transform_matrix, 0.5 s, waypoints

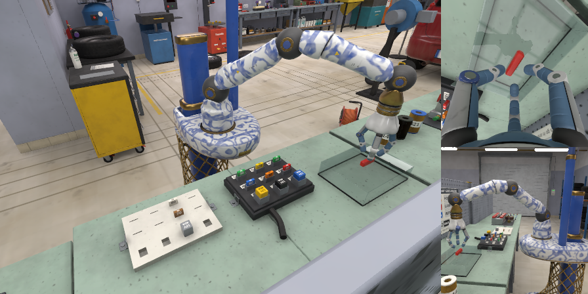R 561 326 965, 0 -1 -100, 100 0 0, 38, tips 0 -27 146, 24 14 147, -23 13 147. Base. Camera 916 -417 1450, -74 37 -56, 47 88 -4
matrix: -0.002 1.000 -0.004 0.561 1.000 0.002 -0.006 0.326 -0.006 -0.004 -1.000 0.965; gripper: 0.038; thumb: 0.000 -0.027 0.146; index: 0.024 0.014 0.147; middle: -0.023 0.013 0.147
base: 0.000 0.000 0.000

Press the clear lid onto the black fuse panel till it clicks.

matrix: -0.003 1.000 -0.010 0.562 1.000 0.003 0.000 0.330 0.000 -0.010 -1.000 0.942; gripper: 0.039; thumb: 0.000 -0.027 0.147; middle: -0.024 0.013 0.147
